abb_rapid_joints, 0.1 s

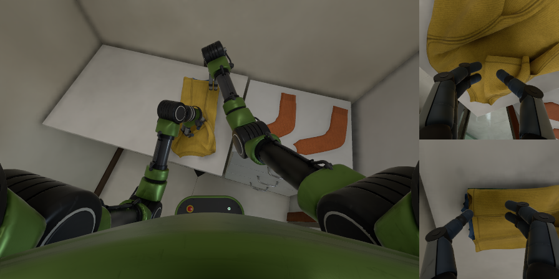R joints -20 37 68 -17 -68 -154, 712 -22 876, 0 0 -100, -100 8 0, 55, tips 0 -37 146, 12 35 147, -12 35 147. L joints -16 -2 116 23 -81 147, 464 69 838, 0 0 -100, 61 -79 0, 25, tips 0 21 146, 12 -21 146, -12 -21 146. Torso joints 590. Base. Camera 93 0 1572, 40 0 -92, 0 -100 0
T_ROB_R: MoveAbsJ [-20.0,36.6,67.6,-16.9,-67.7,-154.1], vmax, fine, tool0;
T_ROB_R: g_MoveTo 54.9;
T_ROB_R: Set_thumb [0.0,-36.6,145.7];
T_ROB_R: Set_index [11.5,35.3,146.7];
T_ROB_R: Set_middle [-11.5,35.5,146.9];
T_ROB_L: MoveAbsJ [-15.9,-2.1,116.3,22.7,-80.8,146.6], vmax, fine, tool0;
T_ROB_L: g_MoveTo 24.9;
T_ROB_L: Set_thumb [0.0,21.3,145.5];
T_ROB_L: Set_index [11.5,-20.7,146.4];
T_ROB_L: Set_middle [-11.5,-20.7,146.3];
Set_torso [590.0];
Set_base [0.0,0.0,0.0];

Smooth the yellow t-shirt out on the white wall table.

T_ROB_R: MoveAbsJ [-20.1,36.5,67.6,-16.9,-67.6,-154.1], vmax, fine, tool0;
T_ROB_R: g_MoveTo 55.2;
T_ROB_R: Set_thumb [0.0,-36.9,145.8];
T_ROB_R: Set_index [11.5,35.7,146.7];
T_ROB_R: Set_middle [-11.5,35.9,146.9];
T_ROB_L: MoveAbsJ [-15.8,-2.4,115.7,22.8,-79.9,146.2], vmax, fine, tool0;
T_ROB_L: g_MoveTo 25.0;
T_ROB_L: Set_thumb [0.0,22.0,145.6];
T_ROB_L: Set_index [11.5,-20.6,146.4];
T_ROB_L: Set_middle [-11.5,-21.3,146.4];
Set_base [0.1,0.1,0.0];
